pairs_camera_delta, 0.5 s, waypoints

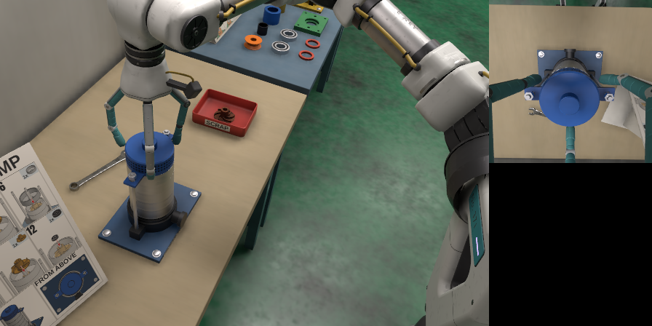R -176 -22 828, -12 69 71, -76 40 -52, 102, tips 0 -57 200, 49 28 199, -50 29 199. Base. Camera 1573, 12 -69 -71

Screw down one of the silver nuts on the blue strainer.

position x=+5 y=-31 z=-26 rotation rx=+1.3 ry=-2.4 rz=-3.2 grip=+4 thumb thumb_x=+0 thumb_y=-2 thumb_z=+0 index index_x=+2 index_y=+1 index_z=+0 middle middle_x=-2 middle_y=+1 middle_z=+0 | base forward=+0 left=+0 turn_left=+0.0
